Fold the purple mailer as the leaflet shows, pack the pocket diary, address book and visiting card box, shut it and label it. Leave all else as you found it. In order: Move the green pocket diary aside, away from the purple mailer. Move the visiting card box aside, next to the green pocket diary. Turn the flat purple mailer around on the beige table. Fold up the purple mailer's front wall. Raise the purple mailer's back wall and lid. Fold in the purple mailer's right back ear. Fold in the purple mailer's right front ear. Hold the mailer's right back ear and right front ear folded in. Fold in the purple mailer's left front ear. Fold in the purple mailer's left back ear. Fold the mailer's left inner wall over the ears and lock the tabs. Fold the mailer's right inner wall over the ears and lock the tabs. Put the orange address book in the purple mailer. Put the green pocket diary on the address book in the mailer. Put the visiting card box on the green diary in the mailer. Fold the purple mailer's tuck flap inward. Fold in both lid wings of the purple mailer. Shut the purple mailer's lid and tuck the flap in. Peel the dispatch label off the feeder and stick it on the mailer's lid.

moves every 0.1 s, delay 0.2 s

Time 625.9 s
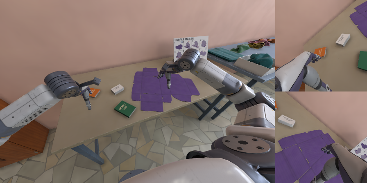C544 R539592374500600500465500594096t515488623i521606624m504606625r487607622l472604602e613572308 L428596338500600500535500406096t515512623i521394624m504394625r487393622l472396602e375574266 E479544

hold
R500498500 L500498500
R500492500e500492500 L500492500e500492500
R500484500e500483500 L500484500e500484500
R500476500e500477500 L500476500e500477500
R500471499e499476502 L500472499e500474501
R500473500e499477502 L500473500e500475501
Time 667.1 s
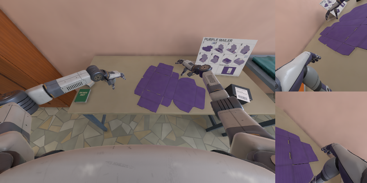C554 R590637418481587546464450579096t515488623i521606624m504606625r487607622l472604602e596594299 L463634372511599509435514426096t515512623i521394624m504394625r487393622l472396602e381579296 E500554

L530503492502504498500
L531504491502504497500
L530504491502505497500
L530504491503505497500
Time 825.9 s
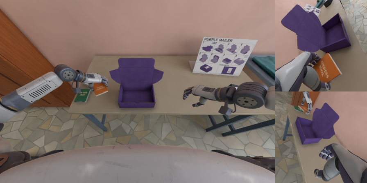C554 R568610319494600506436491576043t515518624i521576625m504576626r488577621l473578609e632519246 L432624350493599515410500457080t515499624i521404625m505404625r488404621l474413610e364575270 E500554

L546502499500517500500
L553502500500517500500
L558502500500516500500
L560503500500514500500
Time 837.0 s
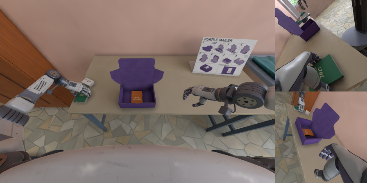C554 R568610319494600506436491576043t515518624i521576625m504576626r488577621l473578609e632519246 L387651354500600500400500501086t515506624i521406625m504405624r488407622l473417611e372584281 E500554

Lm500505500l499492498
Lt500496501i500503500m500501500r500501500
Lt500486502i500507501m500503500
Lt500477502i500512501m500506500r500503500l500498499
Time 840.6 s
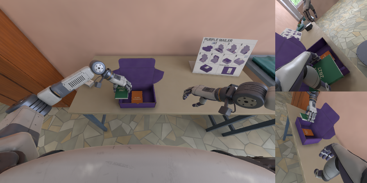C554 R569610319494600506436492576043t515518624i521576625m504576626r488577621l473578609e632519246 L475626347500600500400500499080t514503625i521409626m504408625r487408621l473412609e389588298 E500554

L544525503
L529533503
L515536502
L507532501
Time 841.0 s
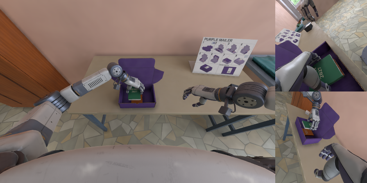C554 R568610319494600506436491576043t515518624i521576625m504576626r488577621l473578609e632519246 L493635348500600500400500500080t514503625i521409626m504408625r487408621l473412609e403593304 E500554

L502526500
L501519500
L500510500
hold
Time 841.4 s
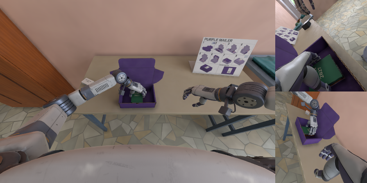C554 R568610319494600506436491576043t515518624i521576625m504576626r488577621l473578609e632519246 L495646348500600500400500499080t514503625i521409626m504408625r487408621l473412609e406598302 E500554

L499501500t501478502r500504501
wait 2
L499501500500499501500t500489501i500506500m500504500r500502500
Lt499500500i500499500m500499500r500500499l500499500
Lt500502500i500498500m500498500r500497500l500498499
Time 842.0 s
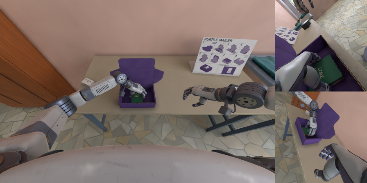C554 R568610319494600506436491576043t515518624i521576625m504576626r488577621l473578609e632519246 L495647348501600500400501499080t515504625i521409626m504408625r487408622l473412609e406598302 E500554

Lt500503500i500496500m500496500r500495500l500496499
Lt500506499i500487499m500486500r500485500l499487494
Lt501506499r500488500
Lm500491500l499490495
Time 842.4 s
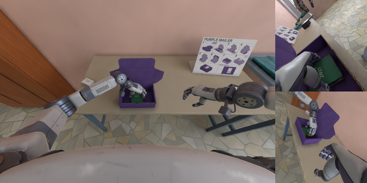C554 R568610319494600506436491576043t515518624i521576625m504576626r488577621l473578609e632519246 L495647348500600500400500499088t514507624i521405625m504405625r487404622l473409608e406598302 E500554

Lm500498500l500497498
hold
hold
hold
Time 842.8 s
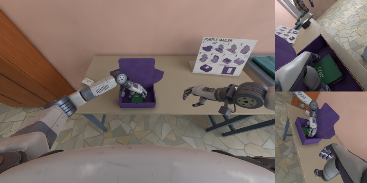C554 R568610319494600506436491576043t515518624i521576625m504576626r488577621l473578609e632519246 L495647348500600500400500499096t515512623i521395625m504393625r487393622l472398603e406598302 E500554

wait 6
L500498500t500498501i500502501m500502500r500501500l500500501
L500488500t500489502i500505501m500512500r500511500l500506504e497492505
L499475500
L496462499i500505500m500505500r500504500l500502501
L489457496i500504500m500502500r500502500l500502501
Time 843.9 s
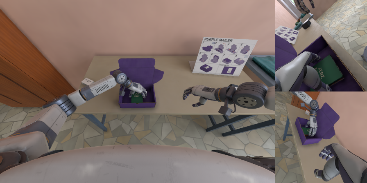C554 R568610319494600506436491576043t515518624i521576625m504576626r488577621l473578609e632519246 L495642348500600500400500499087t516504625i521400626m504403625r487402622l472402606e405596303 E500554

L473460494t499501500i500502500m499500500
L458469493t500495501m500503500
L446482495499497500500t500501500m500499500
L442491497499492500500t500495500i500503500m500501500
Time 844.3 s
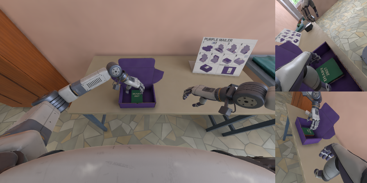C554 R568610319494600506436491576043t515518624i521576625m504576626r488577621l473578609e632519246 L485627346500600501400500499083t515501625i521403626m504404625r487404622l472404606e395589302 E500554

L442496499500488500500t500491501i500506501m500502500
L445497500500485500500t500486501i500507501m500504500
L448499501500483500500t500505499i500499499m500499500
L449499501499482500500m500498500
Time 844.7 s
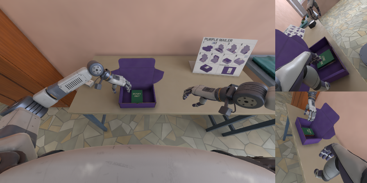C554 R568610319494600506436491576043t515518624i521576625m504576626r488577621l473578609e632519246 L463624346500600501401500484070t515492626i521409626m504407625r487404622l472404607e380585290 E500554

L451499501500483500500i500496499e471481468
L452499501500483500500
L452500501500483500500t500501500
L451501503499483501500
